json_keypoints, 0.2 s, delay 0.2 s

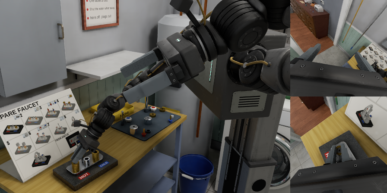R 608 -120 87, 62 22 -75, 35 -94 1, 16. L 448 419 607, 87 -7 -48, -6 -100 4, 110. Base. Camera 509 860 758, -18 -91 -37, -98 19 2
{"right": {"points": [534.3, -147.3, 177.6, 602.3, -103.7, 87.1, 614.6, -137.2, 87.2]}, "left": {"points": [343.8, 427.9, 665.3, 444.3, 354.2, 609.7, 452.6, 483.8, 604.9]}, "base": [0.0, 0.0, 0.000]}

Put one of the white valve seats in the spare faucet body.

{"right": {"points": [535.1, -147.7, 176.6, 599.0, -95.4, 85.5, 617.6, -145.8, 85.5]}, "left": {"points": [343.9, 427.5, 665.4, 444.5, 353.9, 609.8, 452.8, 483.5, 605.0]}, "base": [0.1, 0.0, 0.000]}
